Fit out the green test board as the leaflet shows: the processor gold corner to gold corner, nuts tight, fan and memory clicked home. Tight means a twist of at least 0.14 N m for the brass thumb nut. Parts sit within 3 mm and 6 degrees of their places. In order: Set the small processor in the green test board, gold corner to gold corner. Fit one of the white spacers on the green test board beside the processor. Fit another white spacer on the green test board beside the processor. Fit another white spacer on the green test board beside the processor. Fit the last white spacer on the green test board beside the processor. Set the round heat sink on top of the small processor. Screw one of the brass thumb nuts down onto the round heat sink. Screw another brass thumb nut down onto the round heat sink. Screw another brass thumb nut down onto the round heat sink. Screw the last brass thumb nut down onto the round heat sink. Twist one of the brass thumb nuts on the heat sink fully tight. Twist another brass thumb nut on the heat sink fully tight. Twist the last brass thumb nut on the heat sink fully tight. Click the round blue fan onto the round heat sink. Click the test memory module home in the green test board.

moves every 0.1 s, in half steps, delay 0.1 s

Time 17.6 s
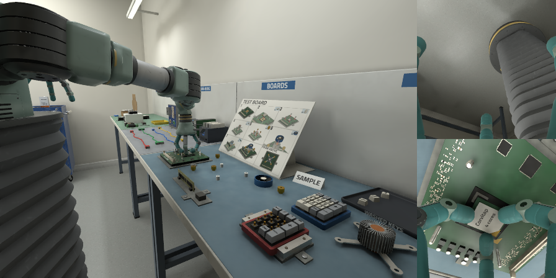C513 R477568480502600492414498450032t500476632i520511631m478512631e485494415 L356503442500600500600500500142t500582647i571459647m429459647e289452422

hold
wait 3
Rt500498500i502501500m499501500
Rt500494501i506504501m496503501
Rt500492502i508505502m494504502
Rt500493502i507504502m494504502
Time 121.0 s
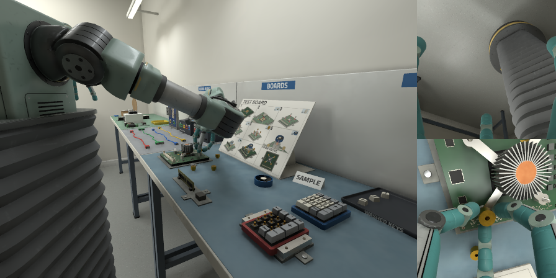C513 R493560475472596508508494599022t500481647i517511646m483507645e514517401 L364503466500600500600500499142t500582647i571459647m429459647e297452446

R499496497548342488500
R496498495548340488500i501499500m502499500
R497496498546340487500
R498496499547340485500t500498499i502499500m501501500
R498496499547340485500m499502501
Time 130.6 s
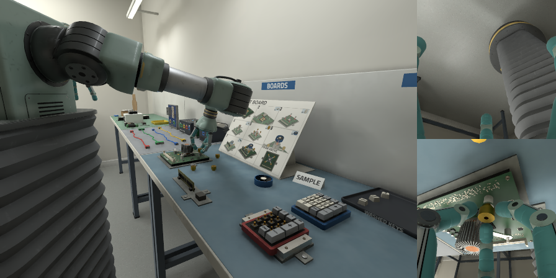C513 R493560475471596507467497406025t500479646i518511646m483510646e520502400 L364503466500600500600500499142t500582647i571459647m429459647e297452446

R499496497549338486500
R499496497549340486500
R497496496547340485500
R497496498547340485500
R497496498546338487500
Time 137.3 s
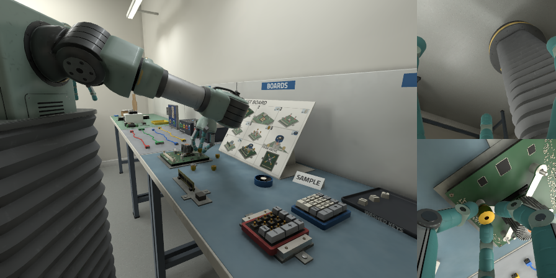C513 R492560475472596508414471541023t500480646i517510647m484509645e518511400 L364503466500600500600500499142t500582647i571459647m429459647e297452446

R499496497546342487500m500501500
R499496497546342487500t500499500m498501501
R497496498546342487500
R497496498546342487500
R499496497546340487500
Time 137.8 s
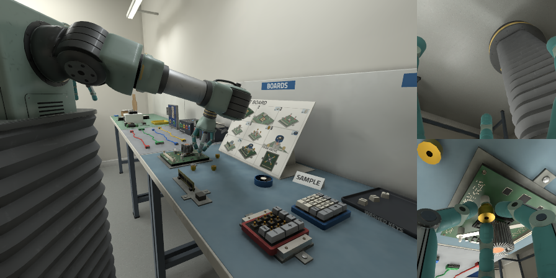C513 R493560475472596508422482440024t500479646i518511647m483509646e520505400 L364503466500600500600500499142t500582647i571459647m429459647e297452446

R497498496546340487500m499501501
R499498497546340487500m499501501
R499496497548342488500
R498496499548342488500
R499496497546342487500
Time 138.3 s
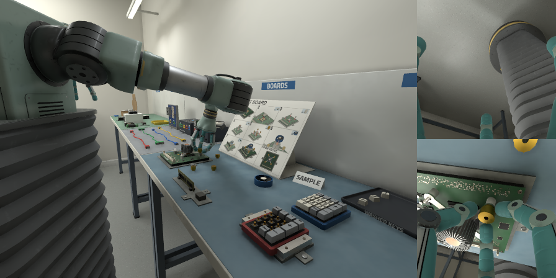C513 R493560475472596507513511402025t500479646i518511647m482510647e521501401 L364503466500600500600500499142t500582647i571459647m429459647e297452446

R497496498546342487500
R497496496544348488500
R497496498533386491500
hold
R498496499510470499500
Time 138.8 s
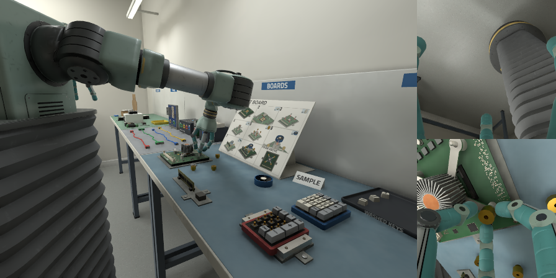C513 R493560475472596507586528458025t500479646i518511647m482510647e521498401 L364503466500600500600500499142t500582647i571459647m429459647e297452446

hold
hold
hold
hold
R497498496t500504500i497498500m504498500
R497500496i496497500
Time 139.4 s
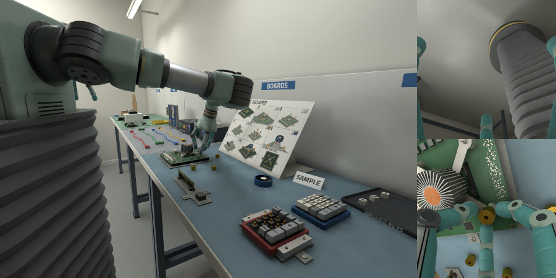C513 R493560475472596507589529466025t500479646i518511647m482510647e521498401 L364503466500600500600500499142t500582647i571459647m429459647e297452446

R497502496t500504500i496497500m505497500
R497502498498508499500t500504500i498499500m505497500
R497502498487546502500t500501500i497498499m503498499e494518503
R497502498474590506500t500506497i491495495m508496495
R498502499462628511500t500510495i486492492m513492492
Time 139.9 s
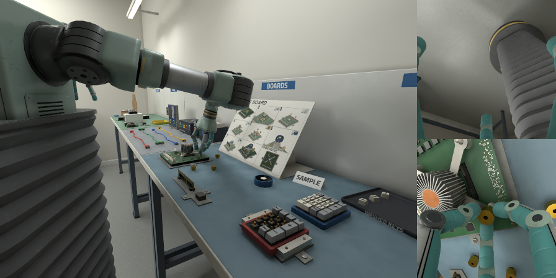C513 R493560475472596508586528457018t500483647i515508647m486508647e521498401 L364503466500600500600500499142t500582647i571459647m429459647e297452446

R498500499456648512500t500512494i484492491m514491491
R498498499454656513500i485493492
R497498498454658513500m513490492
R497498498454658513500t500510495i486494493
R497498498454658513500t500506497i490497496m508491494
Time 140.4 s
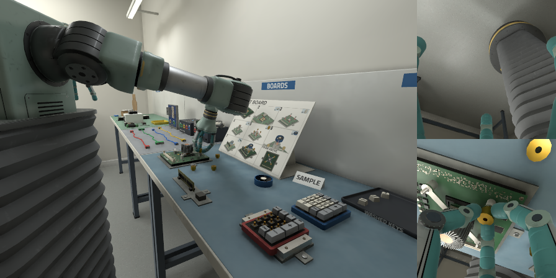C513 R493561475472596507510511401015t500484646i514507645m487509646e521502401 L364503466500600500600500499142t500582647i571459647m429459647e297452446

R497498498454658513500t500507496i489496495m510490493
R497498498454660513500t500506497i490497496m509490494
R498498499454660513500
R499496497454654513500t500506498i489499496m508489494
R499498497461630513500t500507498i486499495m510488493
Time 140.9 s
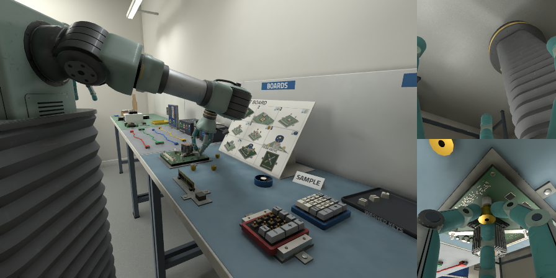C513 R493561475472596508421482442016t500484645i515505646m487508647e520505400 L364503466500600500600500499142t500582647i571459647m429459647e297452446

R497498496472600510500t500509497i484499494m511489492
R497498498478574506500t500510495i483500493m513486490
R497498498483560506500i483501493m512485490
R497496498484554505500t500509496i482502493m511484491
R498496499505484498500
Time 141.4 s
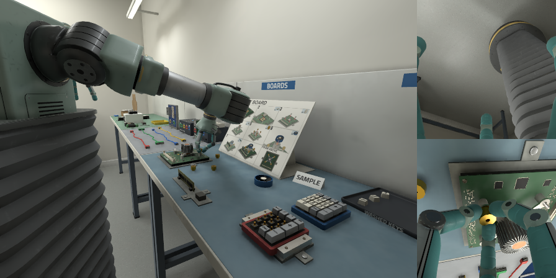C513 R493561475471596508404471502015t500485645i515504646m488510646e519508400 L364503466500600500600500499142t500582647i571459647m429459647e297452446

hold
Ri481504493m510483491
hold
hold
Rt500504498i492499497m507492496
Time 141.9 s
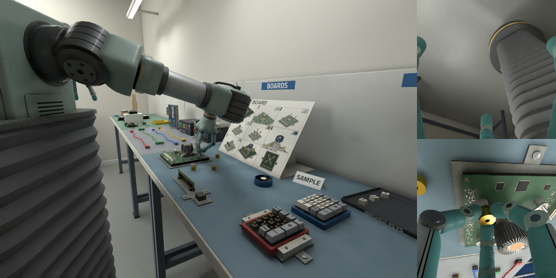C513 R493561475472596508404473491015t500485645i513506646m486509647e519507400 L364503466500600500600500499142t500582647i571459647m429459647e297452446

Rt500499500i500499500m501500500
R496496500t500498500i502500500m499501500
Rt500498500i502502500m498501500
R497496498t500497500i502503500m497501500
hold
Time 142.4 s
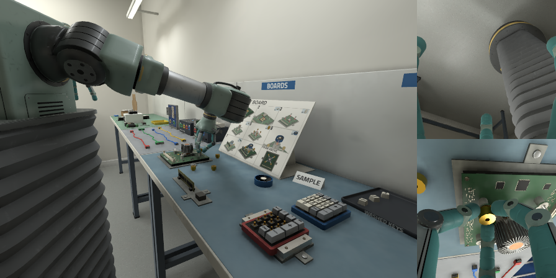C513 R493561475472596508404472491020t500482646i517506647m485510647e519507400 L364503466500600500600500499142t500582647i571459647m429459647e297452446

Rt500498500m498501500
hold
Ri501502500m498501500
Rt500499501m498500500
R498496499i501502500
Rt500499501i501502500
Rt500499500
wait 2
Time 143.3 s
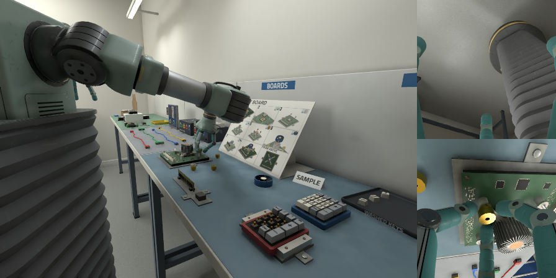C513 R493561475472596508404472491028t500478646i519511647m481511647e519507400 L364503466500600500600500499142t500582647i571459647m429459647e297452446

hold
R497484496t500498500i502501500m498501500
R498470495
R502452488
R506442476501494498500
R516438459508468490500
R522442439512438482500
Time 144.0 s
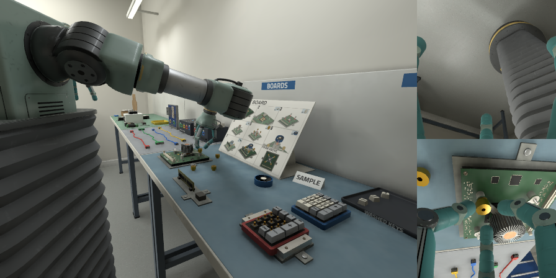C513 R493554473472596508404473489032t500476646i521512647m479512647e520504399 L364503466500600500600500499142t500582647i571459647m429459647e297452446

R528454424517412477500
R532466413516398475500
R535482408515394474500
R536492406512392475500
R536504406509390475500
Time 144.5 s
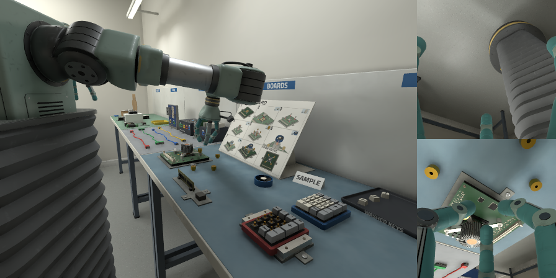C513 R500547459483598505423490437032t500476646i521512647m479512647e527494389 L364503466500600500600500499142t500582647i571459647m429459647e297452446

R534514409504392477500
R530524421503400479500
R522532436501412482500
R514534455499430486500
R508532473499446490500
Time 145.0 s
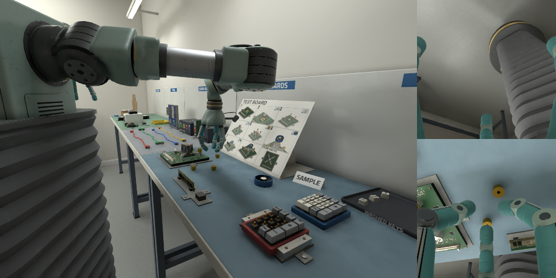C513 R506552444495600501478500402032t500476646i521512647m479512647e530485377 L364503466500600500600500499142t500582647i571459647m429459647e297452446

R503526486499462493500
R502518492498474495500
R497510496
R497504496
hold
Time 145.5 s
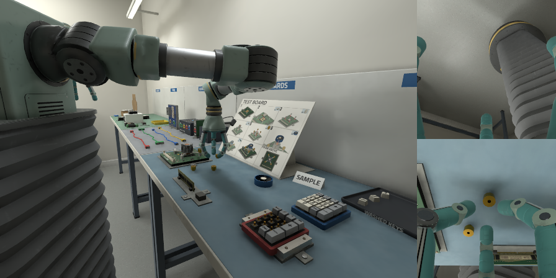C513 R507556442500600500500500400032t500476646i521512647m479512647e530485376 L364503466500600500600500499142t500582647i571459647m429459647e297452446

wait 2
R497508496
R497520494
R498538492503502499500
R498550492503504499500
R498552495
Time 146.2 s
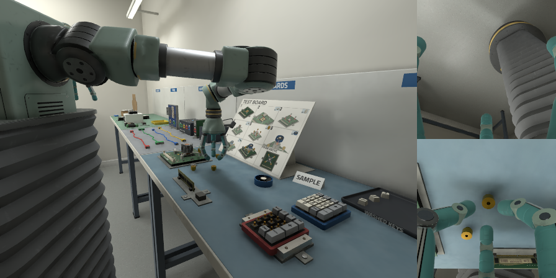C513 R507559441500600500500500400032t500476646i521512647m479512647e530486376 L364503466500600500600500499142t500582647i571459647m429459647e297452446

R497546496
R499534497
R498522499
hold
hold
